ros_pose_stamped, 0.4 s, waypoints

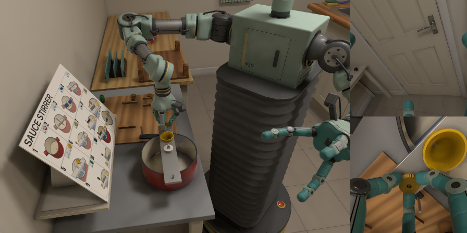R 383 -228 128, 0 0 -100, 89 -45 0, 22, tips 0 -18 146, 17 9 147, -17 10 146. L 518 287 394, 94 -34 -7, -33 -94 7, 142, tips 0 82 147, 71 -41 147, -71 -41 147. Base. Camera 926 350 788, -57 -54 -62, -67 74 -3
right_pose: {position: {x: 0.3832, y: -0.2278, z: 0.1283}, orientation: {x: -0.851, y: -0.525, z: -0.002, w: 0.001}}
right_gripper: {position: 0.0220}
right_thumb: {thumb_x: 0.0000, thumb_y: -0.0181, thumb_z: 0.1464}
right_index: {index_x: 0.0168, index_y: 0.0091, index_z: 0.1466}
right_middle: {middle_x: -0.0169, middle_y: 0.0102, middle_z: 0.1462}
left_pose: {position: {x: 0.5179, y: 0.2871, z: 0.3940}, orientation: {x: 0.725, y: -0.099, z: 0.666, w: 0.142}}
left_gripper: {position: 0.1421}
left_thumb: {thumb_x: 0.0000, thumb_y: 0.0820, thumb_z: 0.1466}
left_index: {index_x: 0.0711, index_y: -0.0411, index_z: 0.1465}
left_middle: {middle_x: -0.0711, middle_y: -0.0410, middle_z: 0.1465}
base: {forward: 0.0000, left: 0.0000, turn_left: 0.000}

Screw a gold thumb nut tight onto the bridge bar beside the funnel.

right_pose: {position: {x: 0.3827, y: -0.2289, z: 0.1290}, orientation: {x: -0.998, y: -0.058, z: -0.001, w: 0.000}}
right_gripper: {position: 0.0072}
right_thumb: {thumb_x: 0.0000, thumb_y: -0.0062, thumb_z: 0.1407}
right_index: {index_x: -0.0004, index_y: 0.0003, index_z: 0.1375}
right_middle: {middle_x: -0.0014, middle_y: 0.0010, middle_z: 0.1379}
left_pose: {position: {x: 0.5181, y: 0.2870, z: 0.3940}, orientation: {x: 0.725, y: -0.099, z: 0.667, w: 0.142}}
base: {forward: -0.0002, left: 0.0000, turn_left: 0.000}
